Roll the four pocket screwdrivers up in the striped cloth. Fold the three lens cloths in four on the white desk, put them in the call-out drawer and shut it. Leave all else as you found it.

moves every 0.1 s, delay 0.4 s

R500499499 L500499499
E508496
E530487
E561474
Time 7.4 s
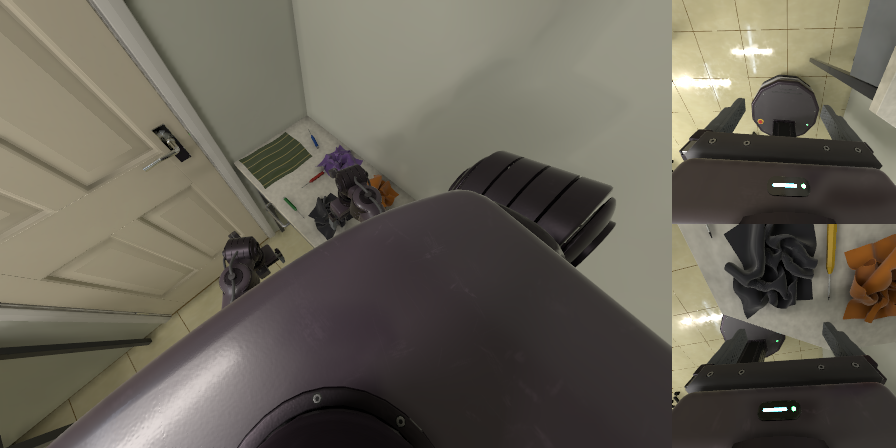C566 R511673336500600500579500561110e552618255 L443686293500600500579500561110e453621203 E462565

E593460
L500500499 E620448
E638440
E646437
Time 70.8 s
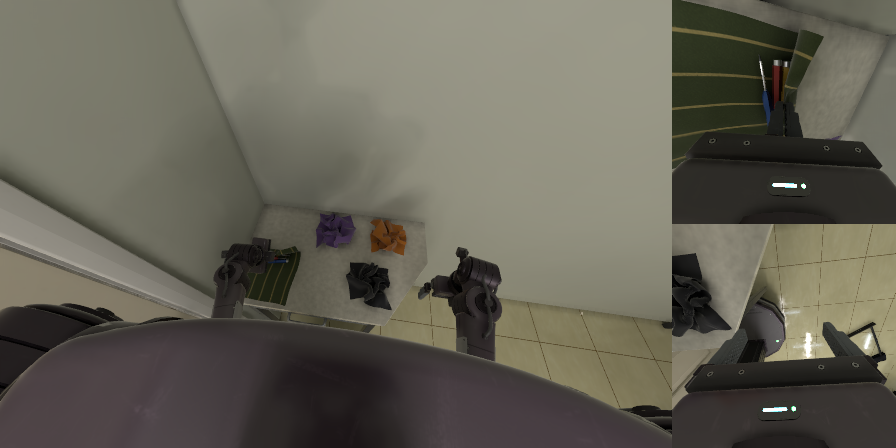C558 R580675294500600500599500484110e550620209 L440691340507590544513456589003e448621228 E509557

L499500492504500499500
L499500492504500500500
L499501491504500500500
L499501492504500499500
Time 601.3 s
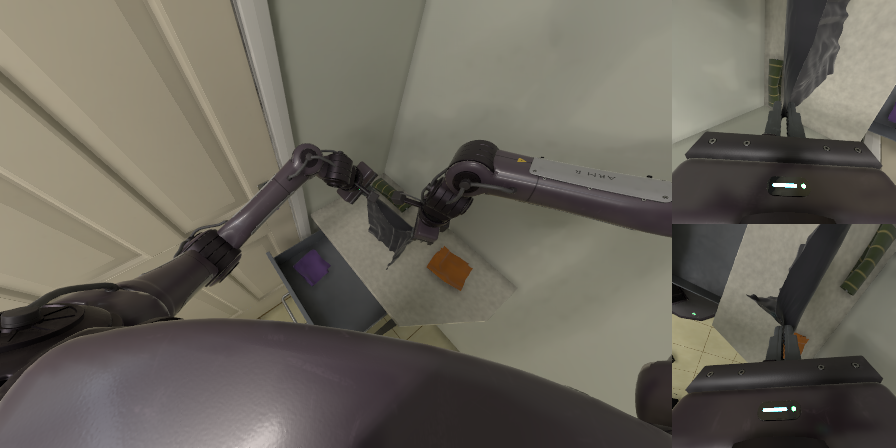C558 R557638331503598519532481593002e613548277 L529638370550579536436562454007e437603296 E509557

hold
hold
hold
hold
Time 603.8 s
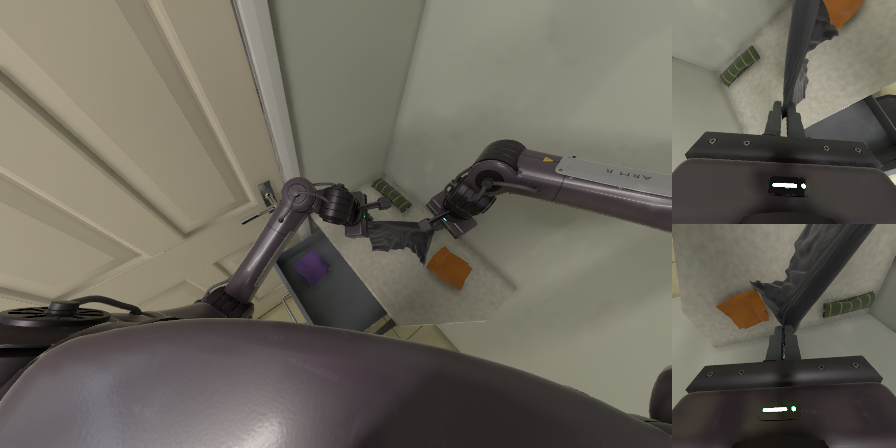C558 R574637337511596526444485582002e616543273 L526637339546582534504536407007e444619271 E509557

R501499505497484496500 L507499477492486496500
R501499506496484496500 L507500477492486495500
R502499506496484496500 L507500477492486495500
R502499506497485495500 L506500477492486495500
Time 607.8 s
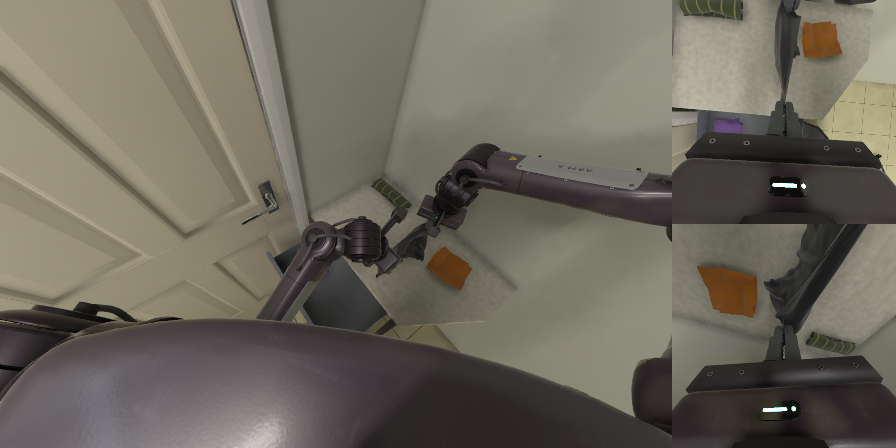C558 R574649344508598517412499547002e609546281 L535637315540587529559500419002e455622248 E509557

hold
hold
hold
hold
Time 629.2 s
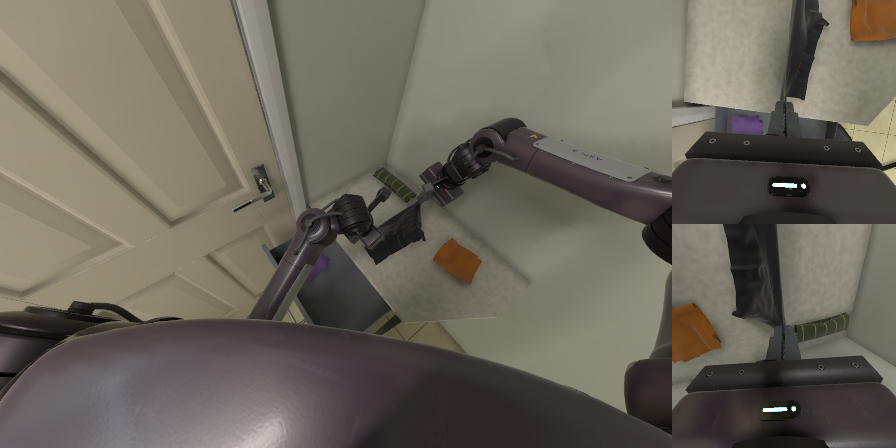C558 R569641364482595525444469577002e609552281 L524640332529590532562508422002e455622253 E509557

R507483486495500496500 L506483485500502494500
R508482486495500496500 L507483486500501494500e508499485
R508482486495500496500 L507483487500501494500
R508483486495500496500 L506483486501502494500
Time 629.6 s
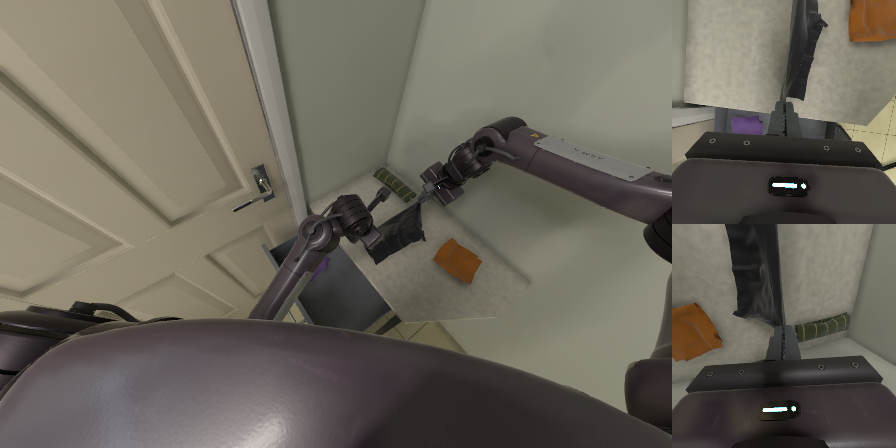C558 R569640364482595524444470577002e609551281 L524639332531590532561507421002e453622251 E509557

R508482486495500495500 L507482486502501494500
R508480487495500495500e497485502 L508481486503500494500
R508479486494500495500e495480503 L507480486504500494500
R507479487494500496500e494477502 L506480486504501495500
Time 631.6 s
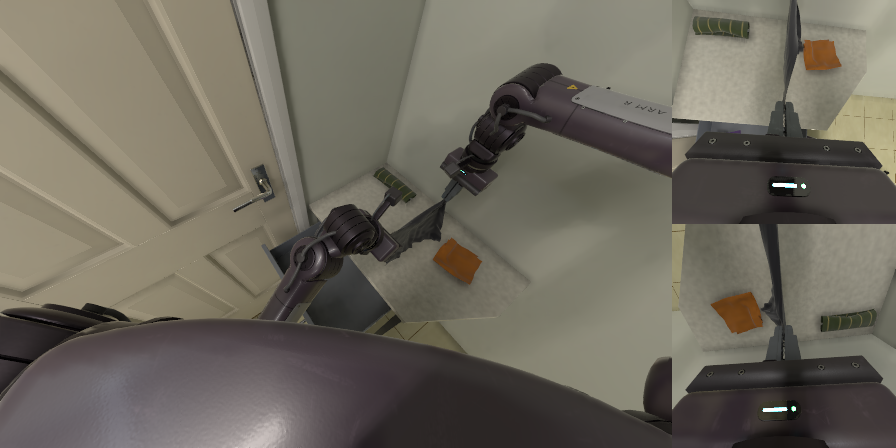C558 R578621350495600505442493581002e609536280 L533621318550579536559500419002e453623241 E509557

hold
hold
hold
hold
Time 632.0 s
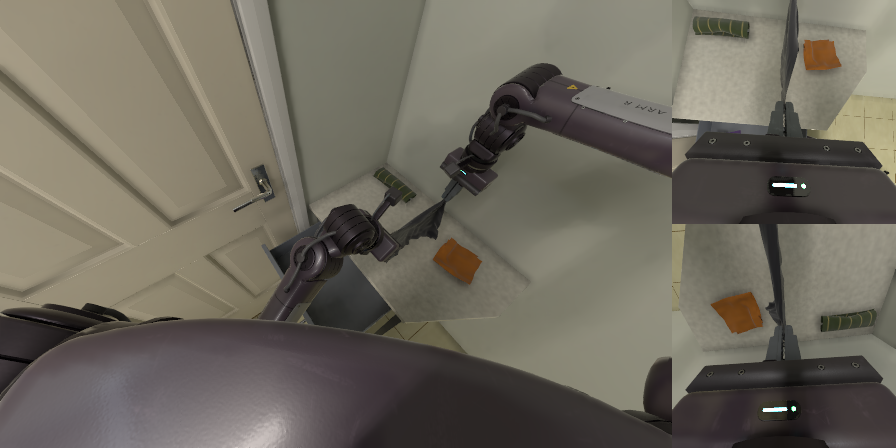C558 R578621350495600505442493581002e609536280 L533621318550579536559500419002e453623241 E509557

hold
hold
hold
hold
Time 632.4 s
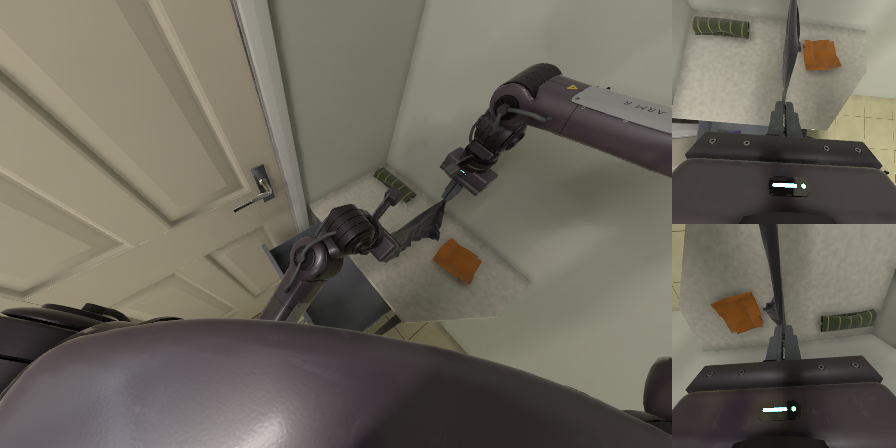C558 R578621350495600505442493581002e609536280 L533621318550579536559500419002e453623241 E509557

hold
hold
R499502500 L498503499
R499505500e497500503 L498506499
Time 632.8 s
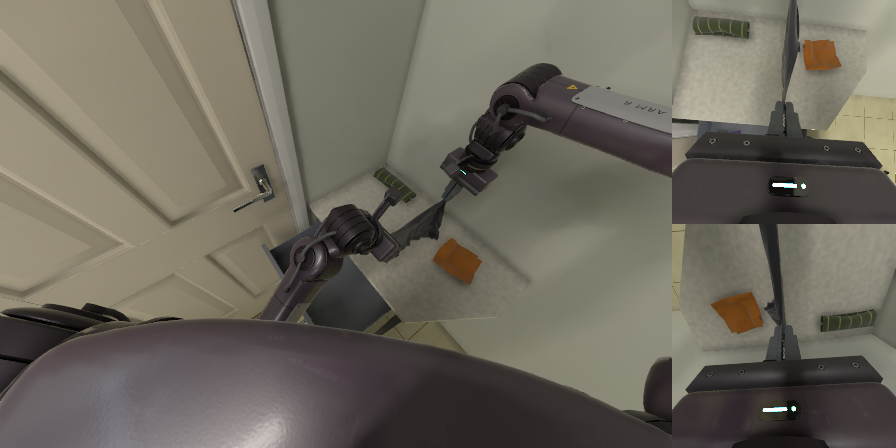C558 R578621350495600505442493581002e609536280 L533621318550579536559500419002e453623241 E509557

R499506499e497497502 L498507499
R499506500501500500500e497497502 L498506500
R496506503 L496506503500500501500
R494505507502500500500 L493507506500500502500
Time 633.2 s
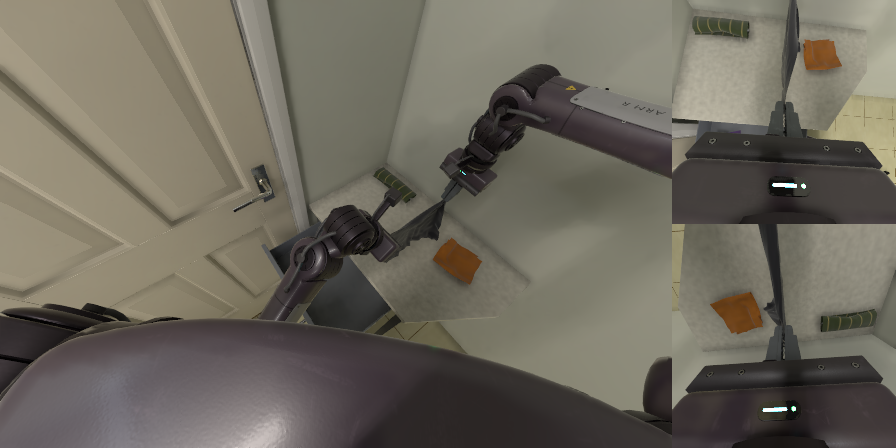C558 R578622351495600505442493581002e609536280 L533622318550579536559500419002e452623241 E509557

R492506510502500501500 L491507509499500502500
R492507510502500501500 L490507509499499502500
R491509510503500501500 L490510510499499503500
R490511511504500502500 L489512511499499504500
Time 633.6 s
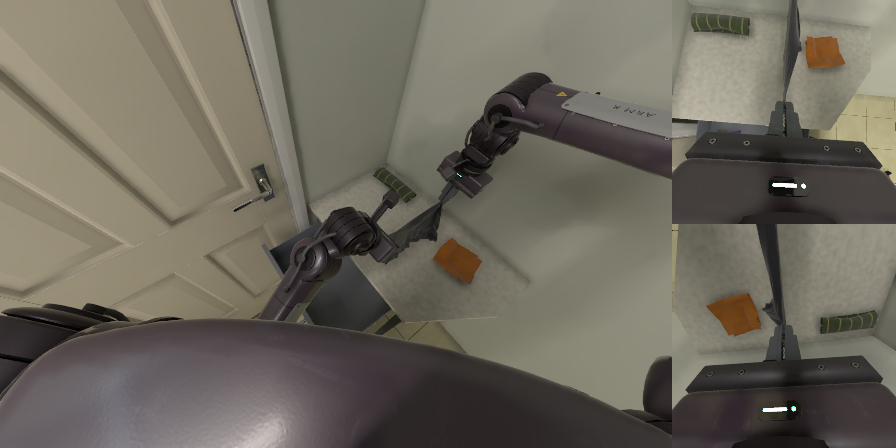C558 R577625352495600506442492581002e608535281 L532625320549579536559501419002e451623241 E509557

R490512512504500502500 L489513511498499504500
R491513512504500502500 L489513512498499504500
R491513512504500502500 L489513512499499504500
R490513512504500502500 L489513512499499504500
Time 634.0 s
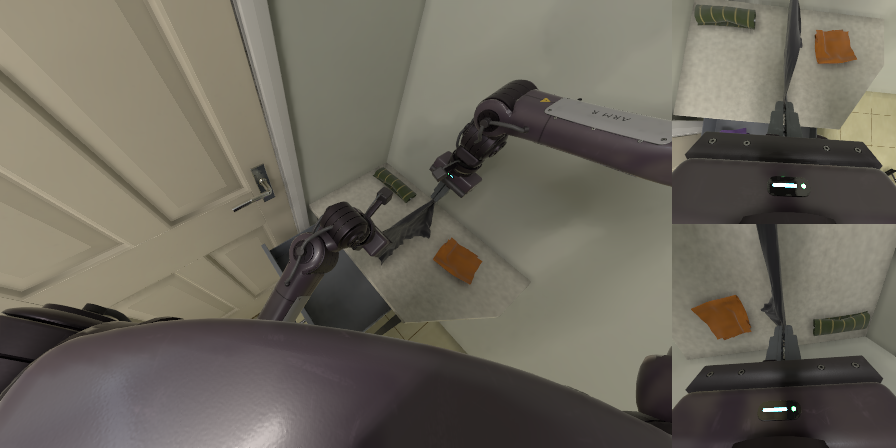C558 R573629357492599510442488580002e606538284 L529629324546582536559502420002e454622240 E509557

R489512512504500502500 L488514512499499504500
R490512511504500502500 L489513512499500504500
R491512510504500502500 L489512511499500504500
R492511510504500502500 L490512510498499504500
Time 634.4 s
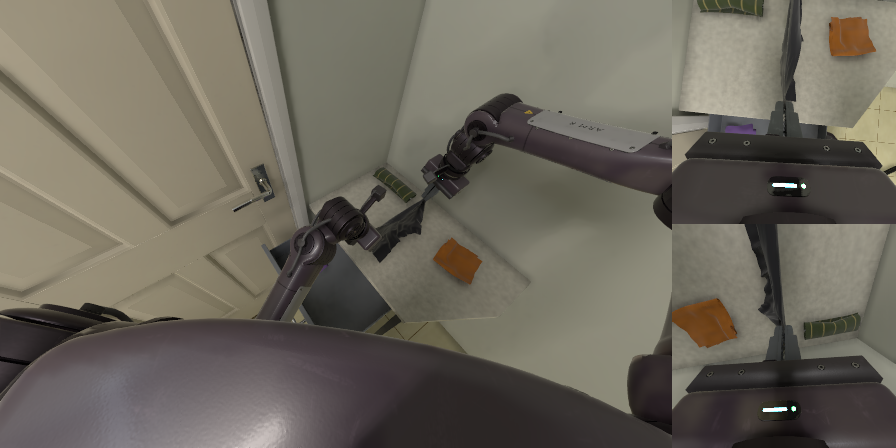C558 R569635362489598515442481580002e604542286 L525635330540585534560503420002e455622242 E509557

R492511509503501502500 L491512510498499503500
R492511510503501502500 L491512509499499503500
R492511509504500502500 L490512509499499504500
R491510509504500502500 L490511510499499504500
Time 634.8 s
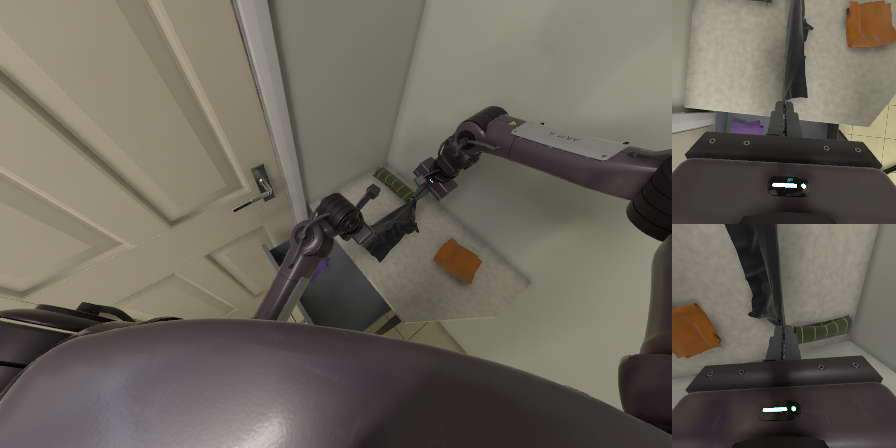C558 R565641367485597520443475578002e602546288 L521640335536588533560505420002e455622245 E509557

R492511509503500502500 L491511510499500504500
R492511509503500502500 L491512509499500503500
R492510509503500502500 L491511509499499503500
R492508509503500502500 L491509509499499503500
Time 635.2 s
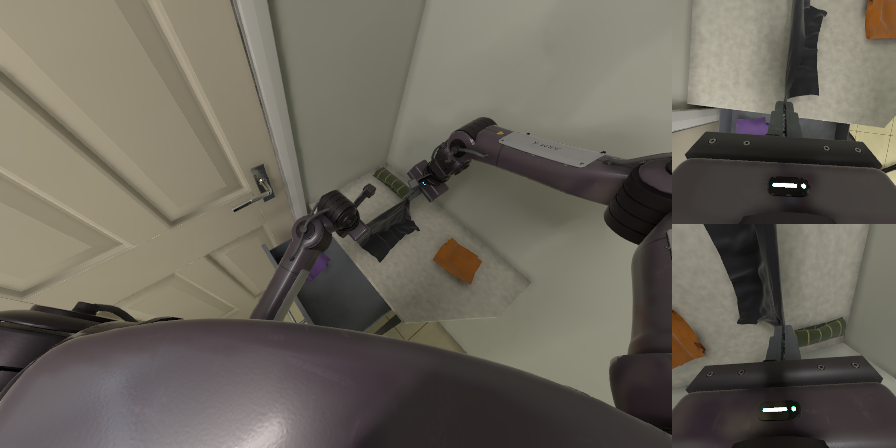C558 R562646372482595525444469577002e599550289 L518646340531590531561507421002e455622249 E509557

R492508509503500501500 L491509509499500503500
R493508509503500501500 L491509509499500503500
R493508508503500502500 L491509509499499503500
R493507508503500502500 L492508508
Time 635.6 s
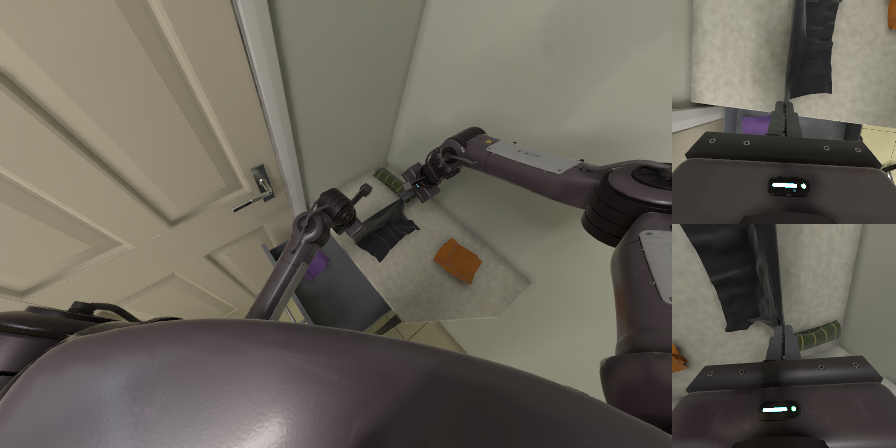C558 R559651376479594528445465576002e596555291 L514651344526592530561508421002e454622253 E509557

R496504504 L494504504500500501500
R498500500
hold
hold
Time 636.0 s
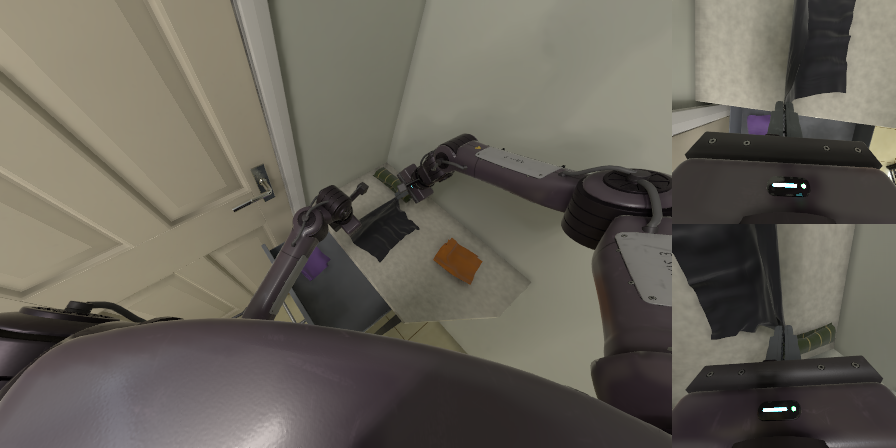C558 R556655381476592532446460574002e593558292 L511655349522593529562510422002e453622256 E509557

hold
R500503501501500499500 L501500499500499500500
R499508503501499499500 L502500498499498500500
R498510503501498499500 L503500498499498500500
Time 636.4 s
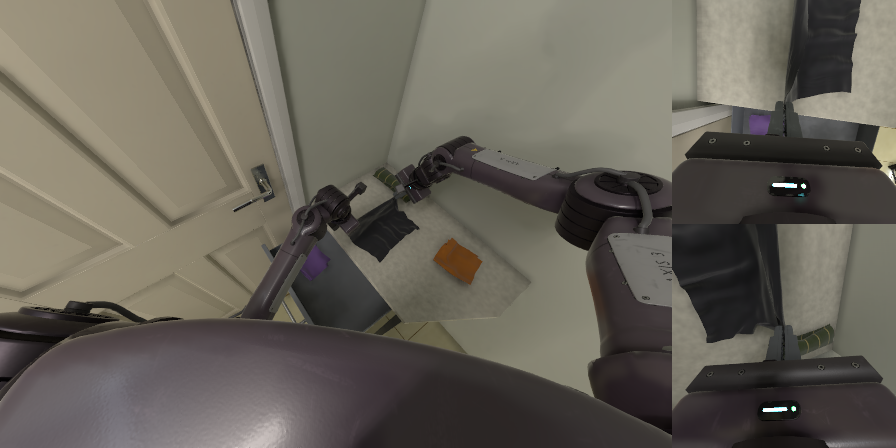C558 R555656381476591533446459574002e592560293 L510656349522593529561510422002e453622257 E509557

R498509503501498499500 L503500498500498499500
R498509503501498499500 L502500498500498499500
R499508502501498499500 L503500497499498500500
R503505497501498499500 L506500494499498500500
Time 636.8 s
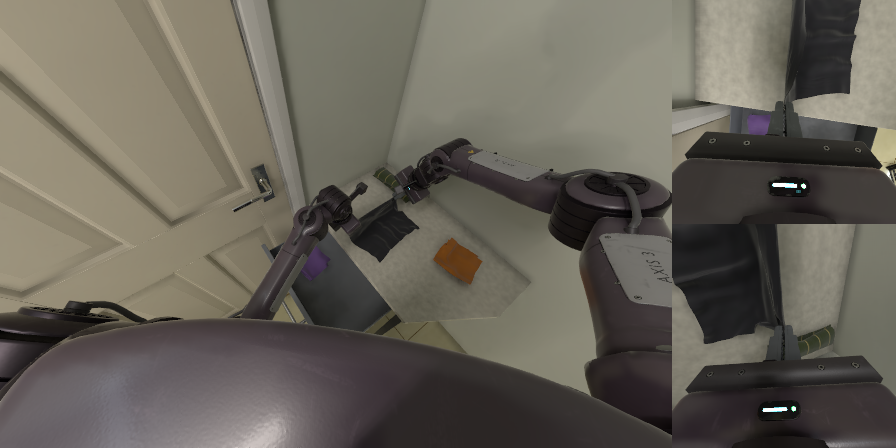C558 R555658383476591533445459573002e590561293 L511656349521593528563509423002e453622258 E509557

R508503492501498499500 L508501491500497499500
R510501490501498499500 L509501489500497499500
R510501490501498499500 L509501489
R510501491501498499500 L509502489499498499500
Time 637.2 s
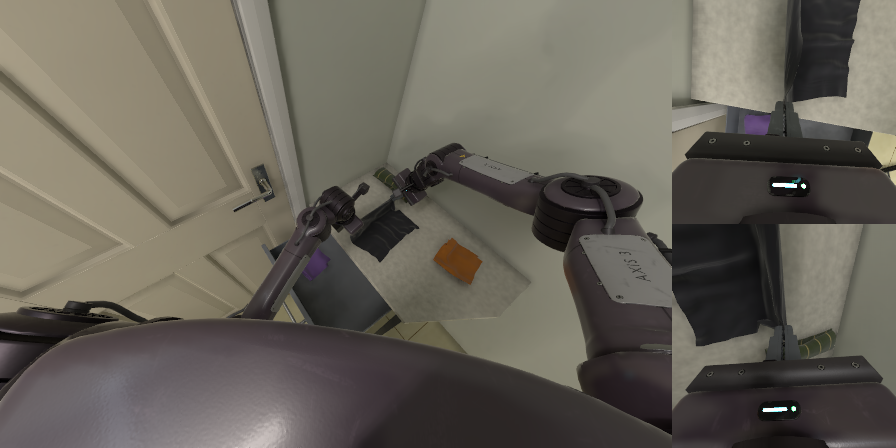C558 R555663384476591533442459571002e587564295 L513656348521594528565508424002e453622258 E509557

R509501491 L509503490
R508502492500499499500 L509504491500499500500
R508504493e501499499 L508505492501499501500
R508505493 L508506492502499502500
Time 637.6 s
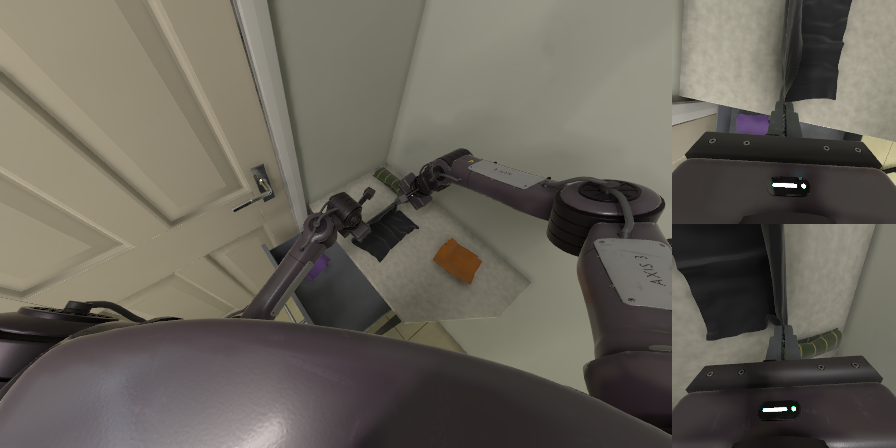C558 R559664380476591533440459568002e591563293 L517657345521593529568507427002e451622258 E509557

R508504494 L507506492502499501500
R508505493 L507507492502499501500
R508505493 L508507492
R508505493 L508506492502499501500
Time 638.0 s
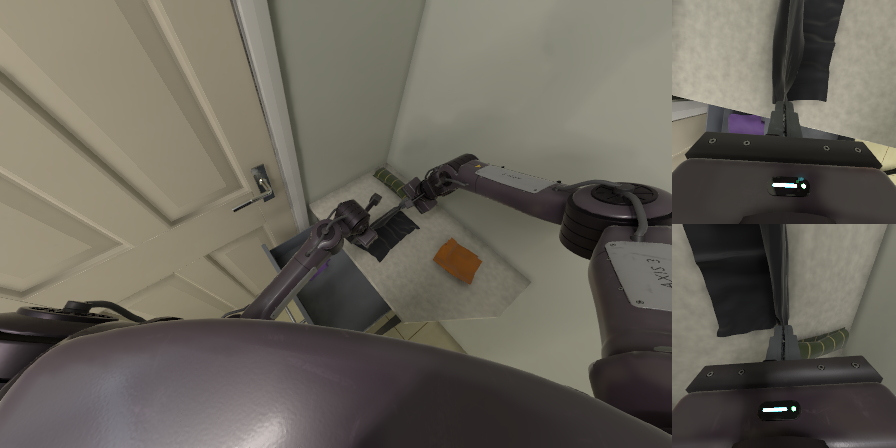C558 R563666377476591532438460568002e594563291 L522660341520593530569508428002e450622258 E509557

R508505493 L507507492502499502500
R507505494 L506509492501499502500
R506506495 L507510493501499503500
R506507495 L507510493502499503500
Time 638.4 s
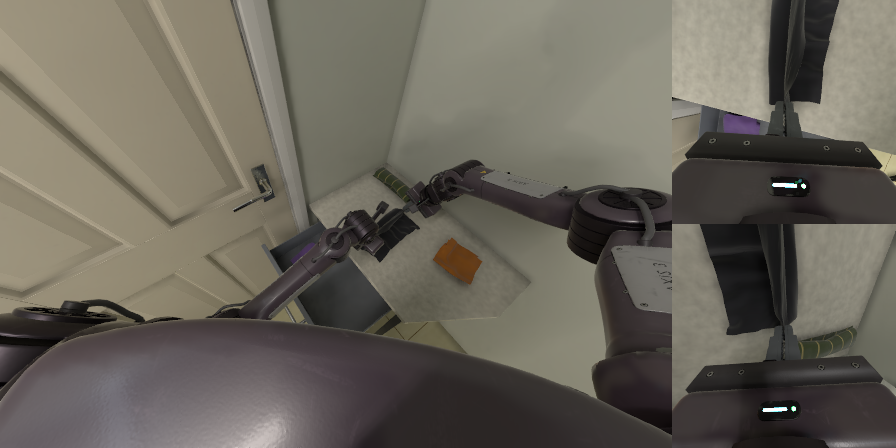C558 R566668375476591532438460568002e597563289 L526663338518593533570511429002e447621261 E509557

R506508494 L506510493502499503500
R505507494 L506510492501499503500
R505506495 L506510493501499502500
R503503497 L504505495501500501500
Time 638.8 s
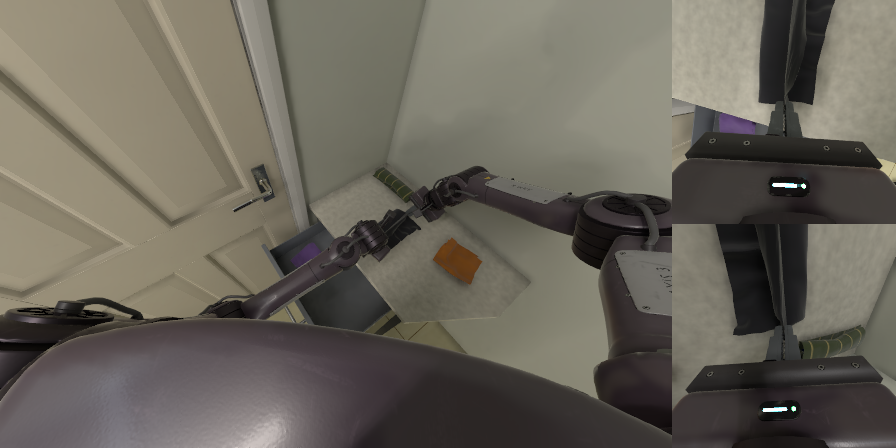C558 R569671372476591532438460568002e599565288 L530667335514592535571516431002e445620266 E509557

hold
hold
hold
R496496502 L495495503499501499500
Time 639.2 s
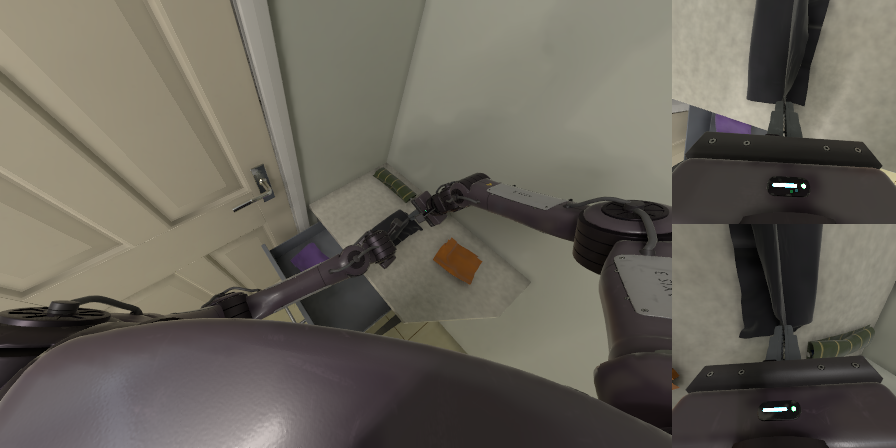C558 R572675370476591532438460568002e599566286 L532672333510592538571520432002e446619270 E509557

R493493505500501500500 L491491507498502498500
R491491507 L489489508498502498500
R491491506500501500500 L489489508498502498500
R492491506500501500500 L489489508498502498500
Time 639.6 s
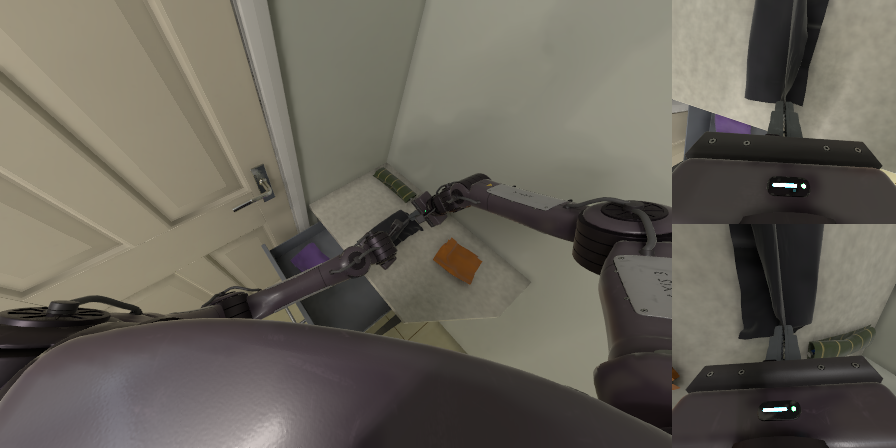C558 R572675370476591532438460568002e600567286 L532672333511592537571520432002e446619270 E509557

R492491506500502500500 L490489508498502498500
R492491506 L490489508499502497500
R492491506 L489489508499502497500
R491492506500501500500 L488491508499502499500
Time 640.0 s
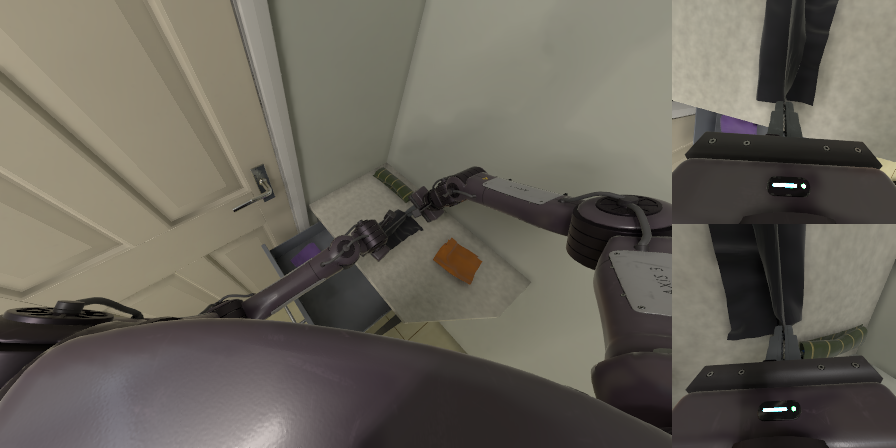C558 R569671374476591532439460569002e598566288 L528667337515593534569515429002e446620266 E509557

R490493507500502500500 L488494509499502500500
R490494508 L488494509499502500500
R491494508500501501500 L488494509499502500500
R491493507500502501500 L488494510499501499500
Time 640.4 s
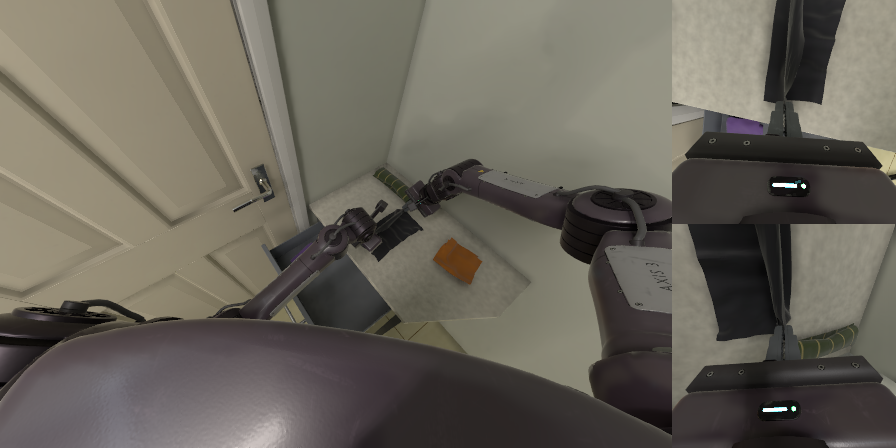C558 R565668377476591533441460570002e595565290 L524663341520593532567511427002e447621262 E509557

R491494507 L488494510499501499500
R491495507500501500500 L488496509500502500500
R492497506500501500500 L489498509
R493498506500502500500 L489499509500501501500
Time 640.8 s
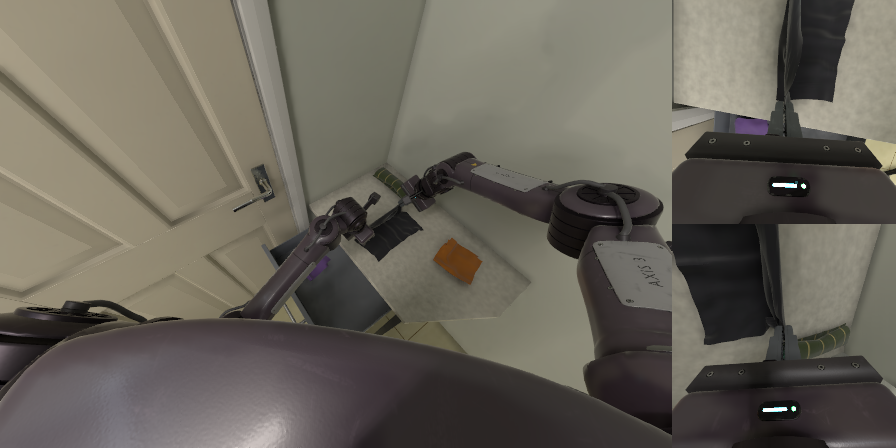C558 R561666380476591533443459571002e592564292 L519661345521593529565509424002e450621260 E509557

R493498505 L490499508
R500499499 L498500500
R506501491 L506501491
R510501488501499500500 L509501487500499500500
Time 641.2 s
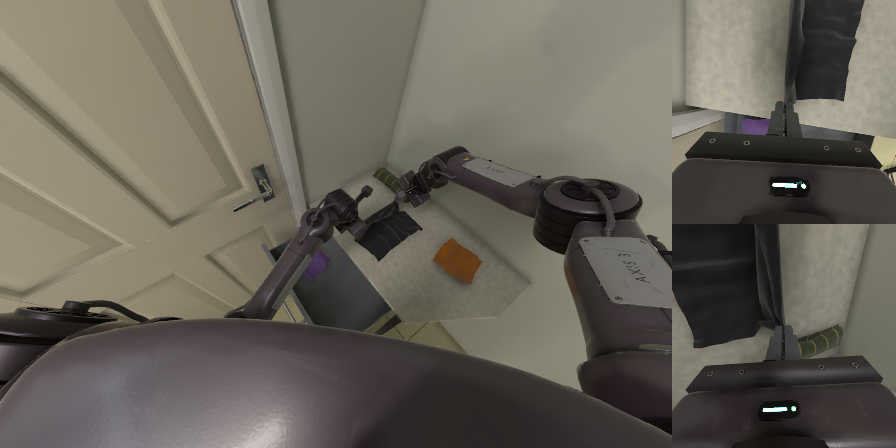C558 R558664384476591533444459573002e587565294 L515659350522593529563509423002e453621260 E509557

R511500488 L509501487
R510500488500499499500 L509502488500499500500
R509501489 L509502488
R509504489 L510504488501499500500
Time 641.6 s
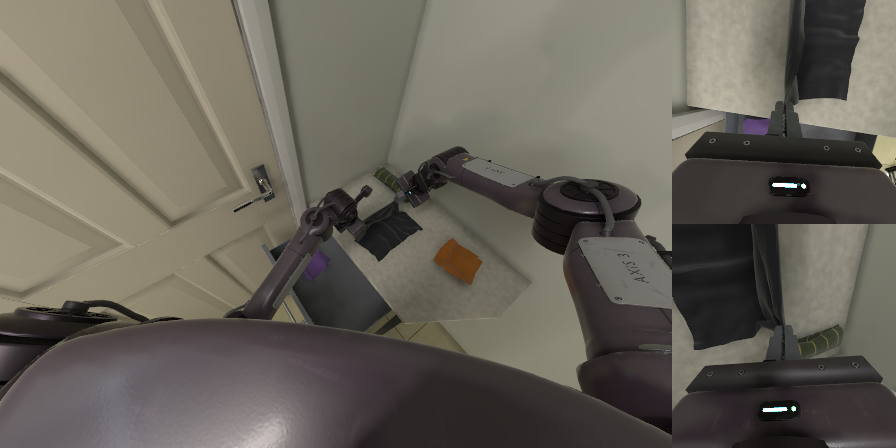C558 R558665383476591533445459573002e587565294 L515660349521593528563509423002e453621260 E509557

R510506489 L510507488502499501500
R511507489 L510508489502499502500
R511507489 L510508489502499502500
R511507489 L510509489502499502500
